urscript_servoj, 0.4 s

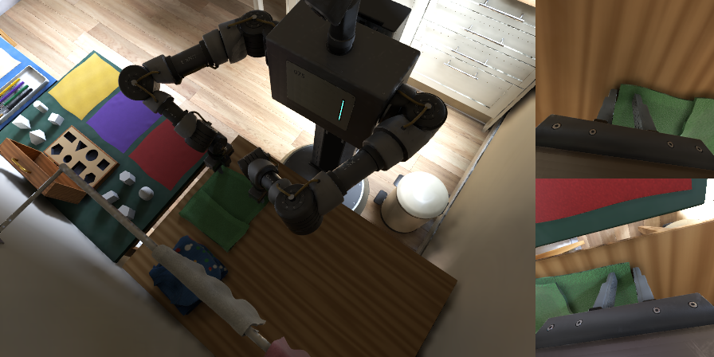R joints 88 36 -126 128 -60 -26 86, 367 -258 795, 5 0 -100, -100 1 -5, 29. L joints 85 -13 -117 99 -67 -12 111, 368 -52 795, 6 0 -100, 100 -1 6, 28. Torso joints 738. Base. Camera 618 267 1949, -25 -28 -93, -60 79 -8
servoj([1.5296, 0.6289, -2.1936, 2.2274, -1.0472, -0.4581, 1.5074]) # right
rq_move(188) # right
servoj([1.4866, -0.2346, -2.0338, 1.7263, -1.1633, -0.2014, 1.9435]) # left
rq_move(191) # left
set_torso([0.738])
set_base([0.000, 0.000, 0.0000])

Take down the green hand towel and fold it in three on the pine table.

servoj([1.5281, 0.6306, -2.1868, 2.1968, -1.0403, -0.4409, 1.4780]) # right
rq_move(213) # right
servoj([1.4865, -0.2301, -2.0358, 1.6997, -1.1568, -0.1929, 1.9141]) # left
rq_move(218) # left
set_base([0.000, 0.000, 0.0002])
